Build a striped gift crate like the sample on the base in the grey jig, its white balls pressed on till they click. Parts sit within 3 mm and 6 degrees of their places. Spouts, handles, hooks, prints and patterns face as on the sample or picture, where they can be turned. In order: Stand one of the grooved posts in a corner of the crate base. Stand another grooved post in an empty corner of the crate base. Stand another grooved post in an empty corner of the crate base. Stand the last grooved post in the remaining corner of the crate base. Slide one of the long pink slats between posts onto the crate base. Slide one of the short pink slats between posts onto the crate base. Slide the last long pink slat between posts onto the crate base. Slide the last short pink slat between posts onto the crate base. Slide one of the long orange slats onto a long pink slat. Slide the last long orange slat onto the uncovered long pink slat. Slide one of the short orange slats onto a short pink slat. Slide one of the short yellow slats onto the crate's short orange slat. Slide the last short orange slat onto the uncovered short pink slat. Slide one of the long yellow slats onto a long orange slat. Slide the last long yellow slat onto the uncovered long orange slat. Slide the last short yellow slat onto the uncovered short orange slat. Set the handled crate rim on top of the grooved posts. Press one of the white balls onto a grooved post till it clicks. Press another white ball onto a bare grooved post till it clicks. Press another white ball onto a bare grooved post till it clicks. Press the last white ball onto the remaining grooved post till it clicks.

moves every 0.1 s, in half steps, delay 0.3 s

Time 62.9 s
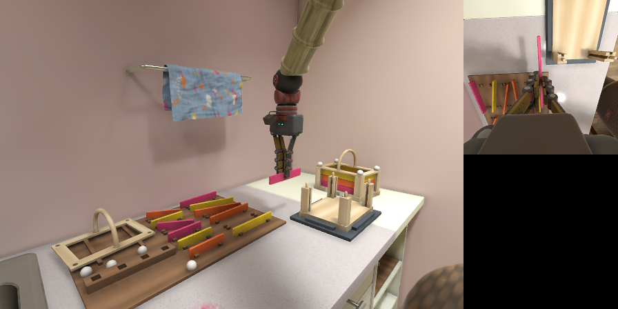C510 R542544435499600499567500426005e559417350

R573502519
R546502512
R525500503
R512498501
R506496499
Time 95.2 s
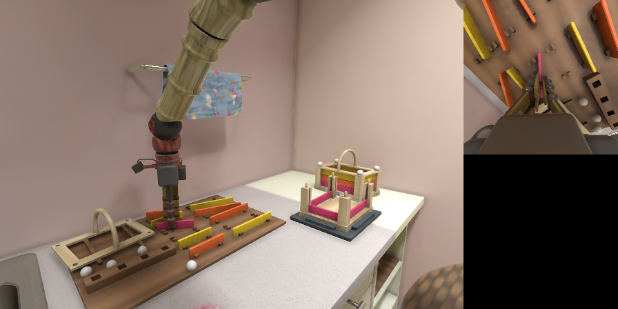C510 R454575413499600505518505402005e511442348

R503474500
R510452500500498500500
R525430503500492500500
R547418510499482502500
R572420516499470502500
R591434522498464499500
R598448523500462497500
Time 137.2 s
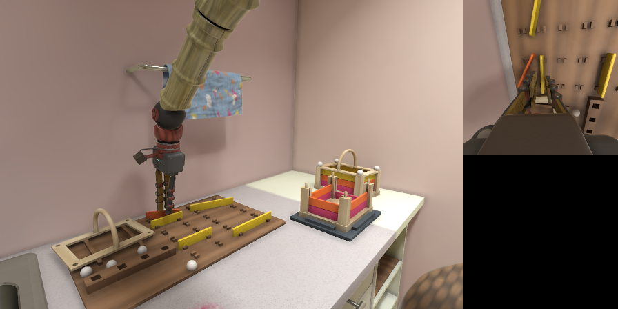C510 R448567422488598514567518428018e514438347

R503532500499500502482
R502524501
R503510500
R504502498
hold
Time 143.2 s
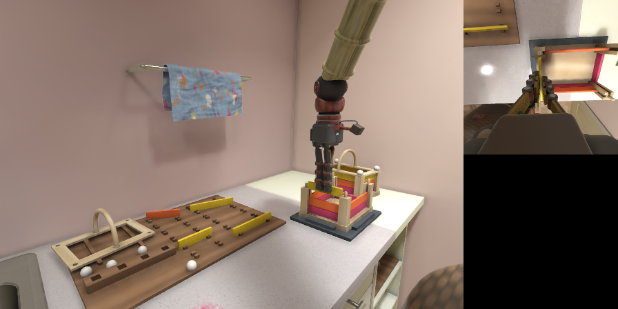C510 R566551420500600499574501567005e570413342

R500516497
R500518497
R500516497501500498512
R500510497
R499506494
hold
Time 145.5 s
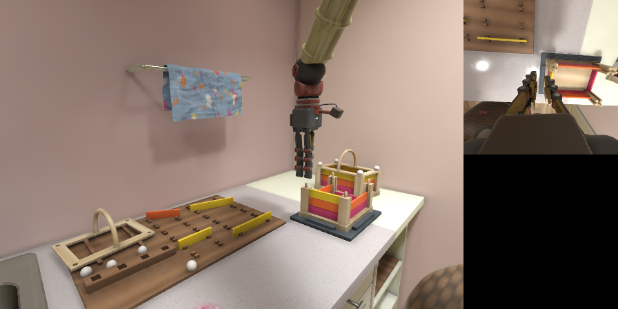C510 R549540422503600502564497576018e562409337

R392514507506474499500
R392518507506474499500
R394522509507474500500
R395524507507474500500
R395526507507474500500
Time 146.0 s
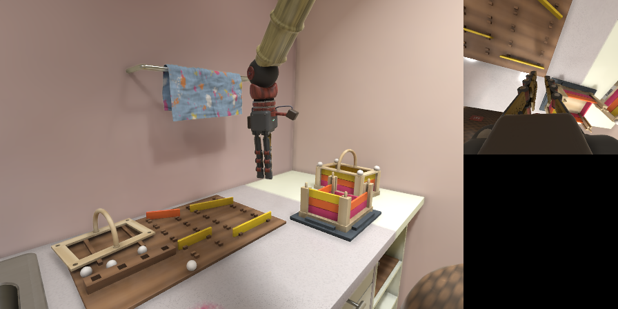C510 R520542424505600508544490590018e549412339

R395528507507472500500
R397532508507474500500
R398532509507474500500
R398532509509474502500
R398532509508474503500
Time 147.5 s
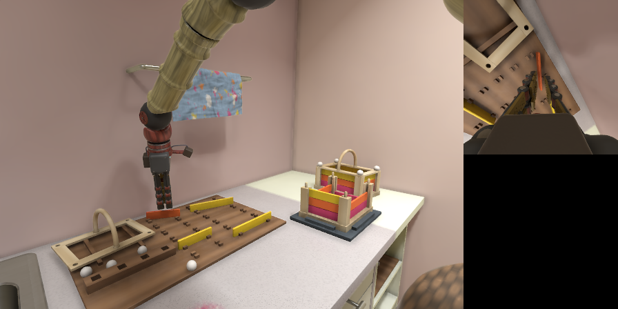C510 R444567431496597525481475595018e509444348

hold
hold
R504498501
R506504499
R506512499500498500500
R506524499
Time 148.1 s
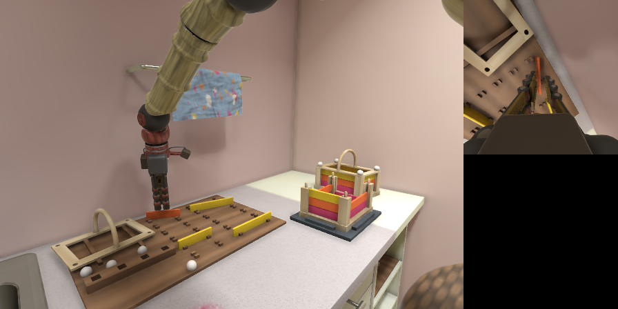C510 R442567431494597525480474594018e508445348

R506530499500498500482
R504528498
R503516500
hold
R504498498
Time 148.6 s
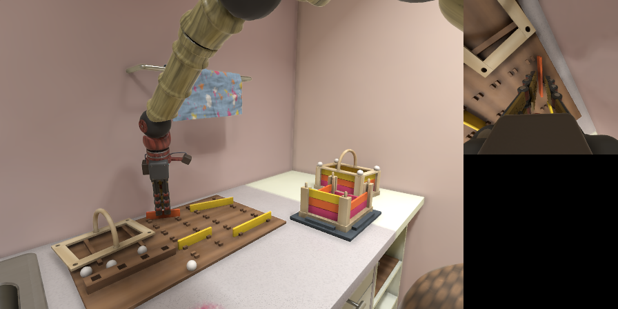C510 R443573431494597525479474594018e508448349

hold
hold
R503498500
hold
hold
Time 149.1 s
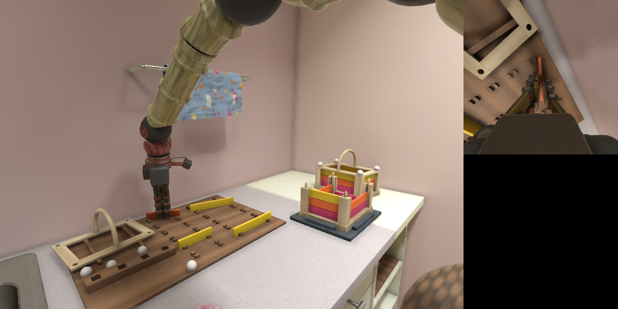C510 R443575431494597525478474594006e507449350

hold
R503490500
R503476500
R510460500500502500500
R524448501500504500500
R549446504497510500500
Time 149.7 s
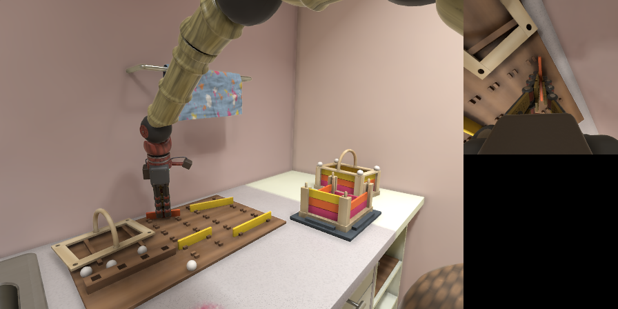C510 R443575431494597525478474594005e507449350

R577448507496516499500
R598452513494518498500
R608458513494520498500
R612464513494522498500
R613468512494522498500
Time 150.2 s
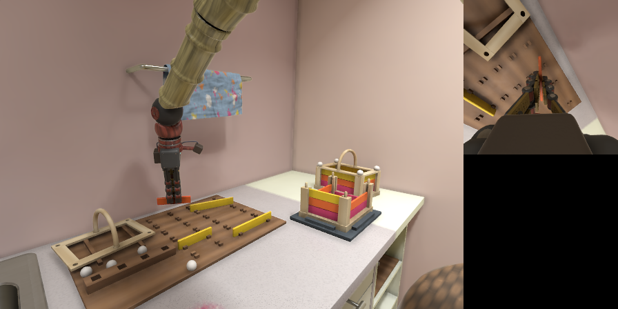C510 R454562433496597524487475596005e514440348

R613470512494522498500
R613472512494522498500
R613474512494522498500
R613476512494522501500
R613480512494522501500
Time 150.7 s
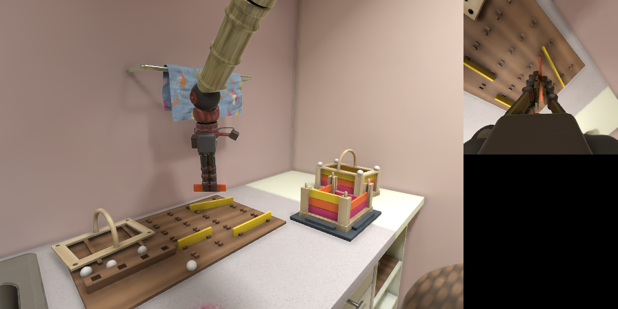C510 R483554436501598520505480598005e528429348

R613478512496522499500
R613478512496522499500
R613480512494522501500
R613482512494522501500
R613482512494522501500
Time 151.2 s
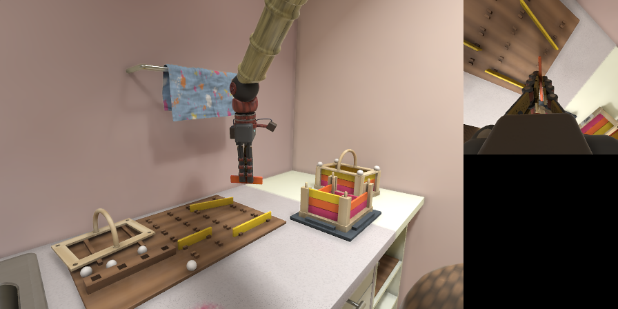C510 R510549439503599515523485596005e543422349

R613484509494522501500
R612486511496522499500
R612486511496522499500
R610488509494522501500
R610488509494522501500
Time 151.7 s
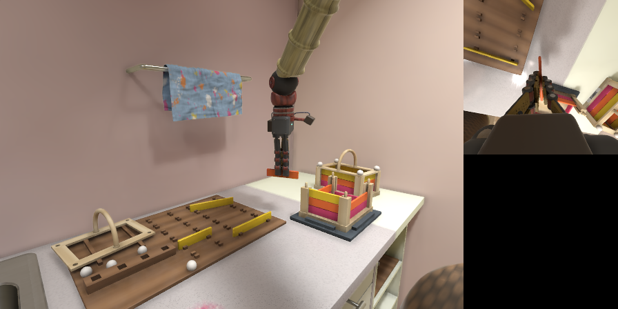C510 R542545443503600509544491590005e557419351

R613490509496522502500
R613492509496522502500
R613494509496522502500
R606498509497522500500
R596500509497520500500
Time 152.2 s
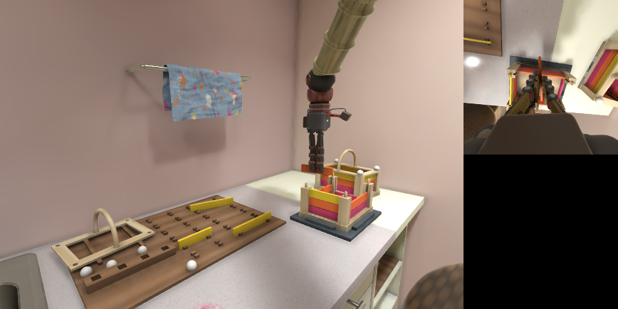C510 R572543447502600503561496579005e570420354

R574502505497516500500
R549500504500510500500
R528500499500506500500
R514498498
hold
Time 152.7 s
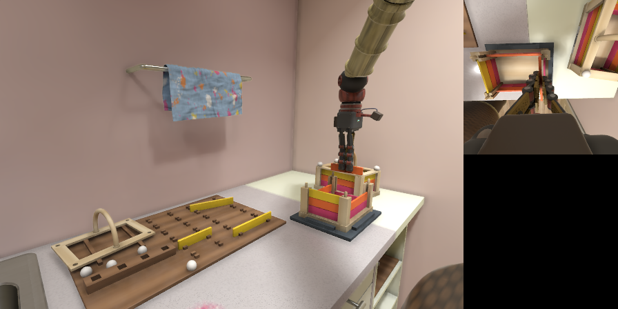C510 R597544450500600499574500568005e583424358

hold
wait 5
R500500497
R501508498
R501516498
R500522497
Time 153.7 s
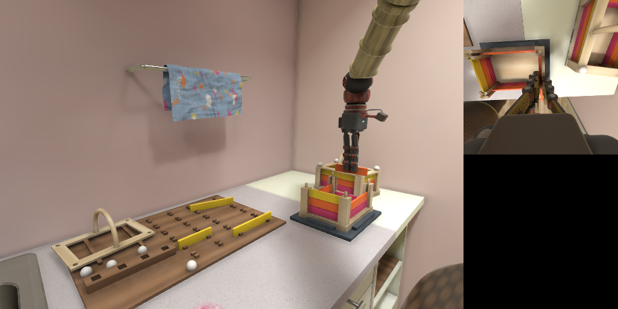C510 R599544450500600500575500566005e585425359

R500522497
R500518497502500501500
R500508497
R499502494
hold
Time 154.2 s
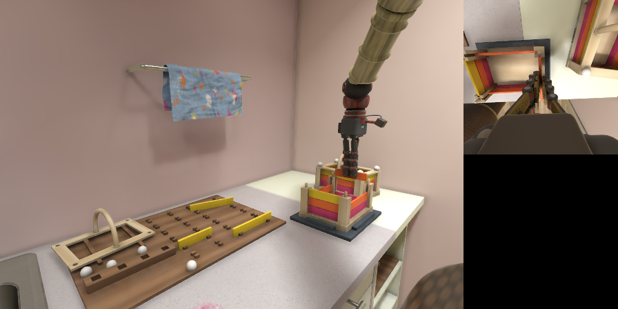C510 R600549450500600499575500566005e586427361

hold
hold
R500504497
R500518497
R500536497
R500548497
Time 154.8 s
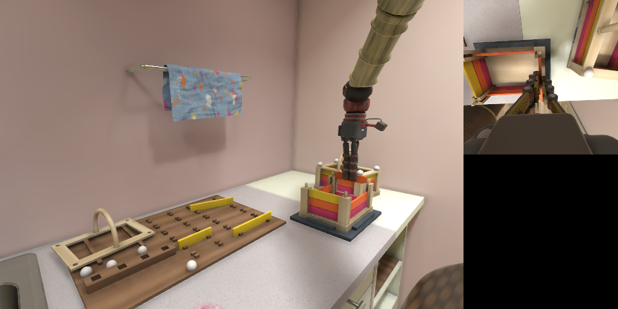C510 R599551450500600500575500567005e586428361

R501546496500500500512
R501528496
R499512494
hold
hold
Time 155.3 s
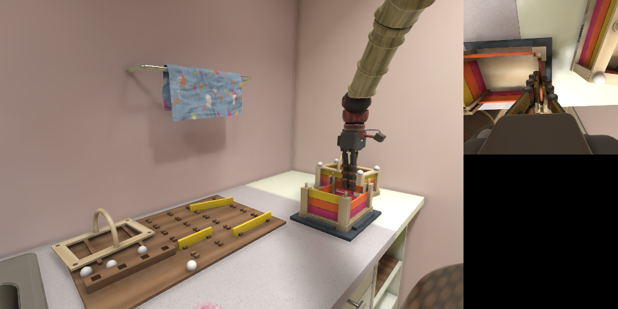C510 R599560450500600499575501566005e586433364

hold
hold
hold
hold
R500496497
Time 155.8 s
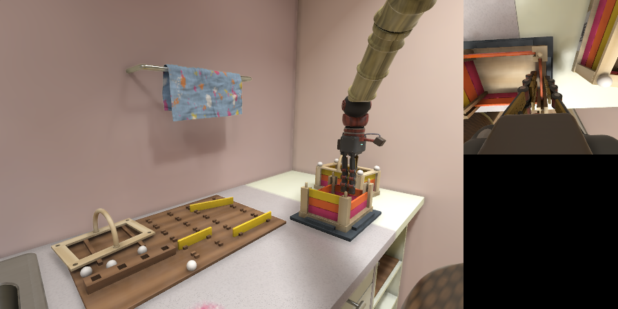C510 R599563450500600500575500566018e586434365

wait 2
R500488497
R500476497
R495456496500502500500
R489438492500506500500
R472426484500514500500
R451424476500524500500
R433434470500532500500
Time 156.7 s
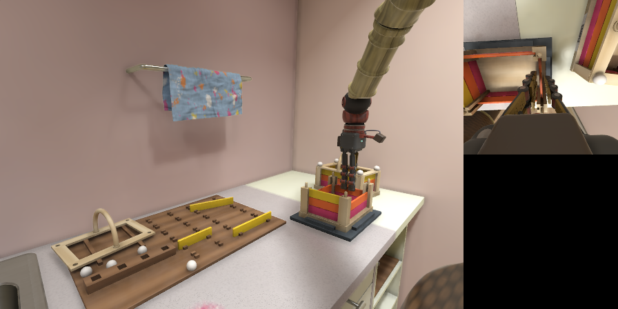C510 R599559450500600500575500566018e586432363

R425446470500536500500
R424462468500538500500
R427472468499538502500
R425482467499538502500
R425488467499538502500
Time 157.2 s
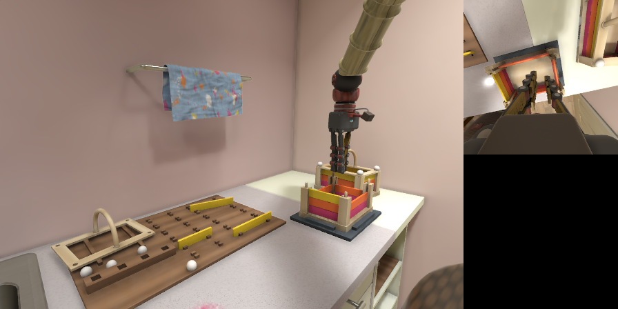C510 R586542445500600500588500547018e579420354

R425494467500536500500
R427500468500536500500
R425508467499538502500
R425512467500538503500
R426518465502538501500
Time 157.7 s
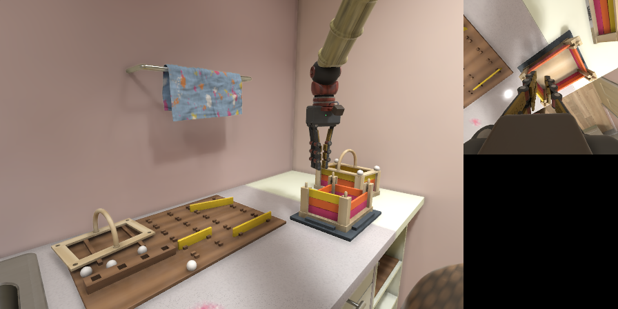C510 R566539437500600500599500515018e570414347

R426522465500538500500
R425528467499536502500
R427532468500536503500
R427538468502538501500
R425540467502538501500
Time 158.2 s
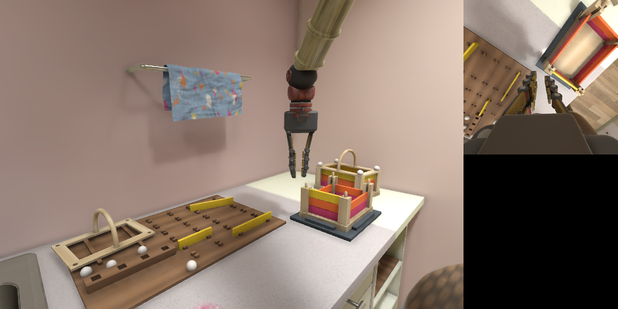C510 R549543429501600500599500484018e561413344

R423544466499538502500
R426550465499538502500
R431552469502534501500
R439548472502530501500
R452538477500524503500
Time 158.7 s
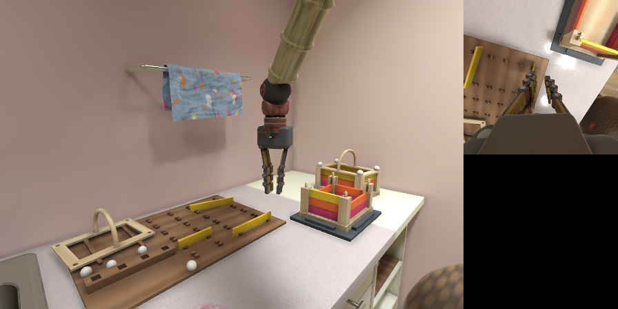C510 R529553422500600500587500451018e552417345

R469524485500516503500
R484512491500510500500
R494504495500506500500
R497500498
hold
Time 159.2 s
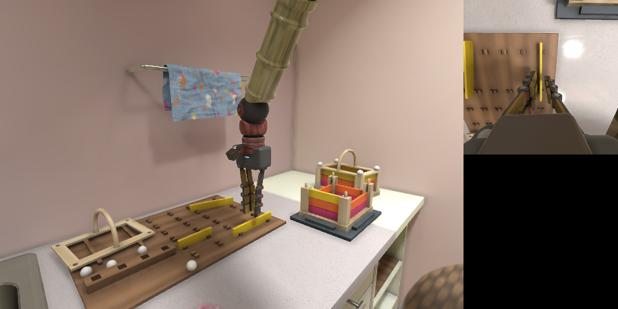C510 R513566415500600500571500430018e543423347

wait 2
R502500497
R502506494
R502518494500502503500
R501530496
R501532496500500500482
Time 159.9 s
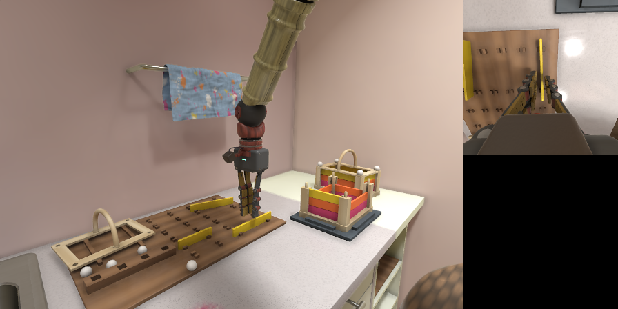C510 R511567414500600500568500427018e542423347

R500524497
R501512498500500500500
R502502497
hold
hold
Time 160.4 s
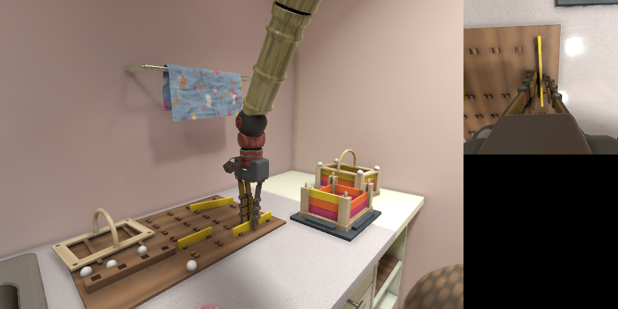C510 R511574414500600500568500427018e541427350

hold
hold
hold
hold
R501488498
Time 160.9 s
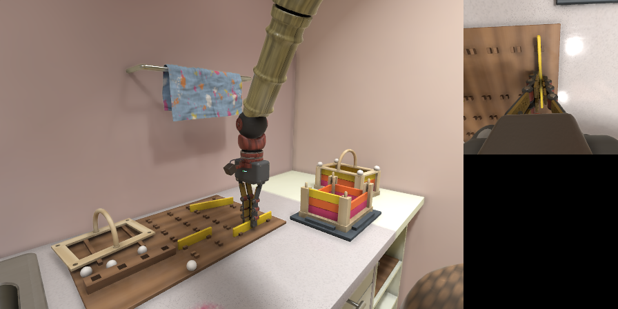C510 R511575413500600500568500427005e541427350

R501476498
R506454502
R516430505
R534416515
R555416526
R571424535
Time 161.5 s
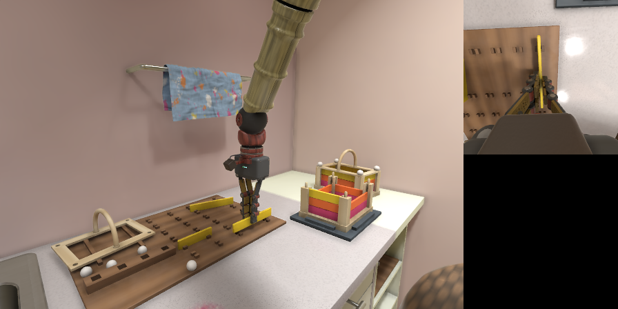C510 R512571414500600500568500427005e542425348

R582436541
R587446544
R591454545
R591460548501502498500
R594468547
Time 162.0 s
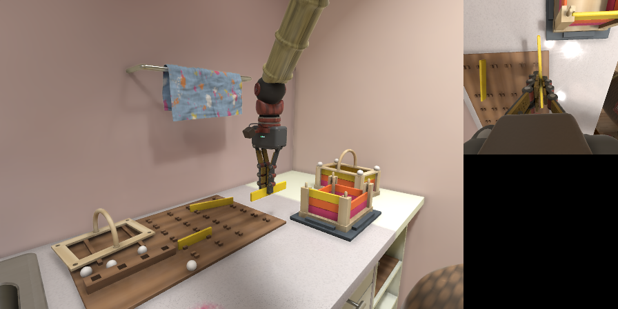C510 R526551421499600500568501427005e552416343

R595478546
R596484549
R591494545
R580504540500500500500
R562508531
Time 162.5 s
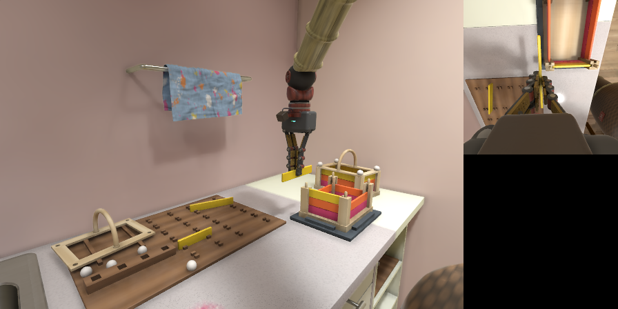C510 R548543433499600500567501426005e564415347

R539508519
R521504505
R510500500
R506498499
hold
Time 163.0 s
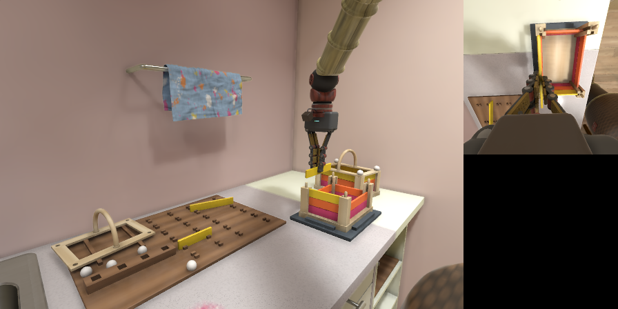C510 R569543444498600499567501426005e572420354

hold
hold
hold
hold
hold
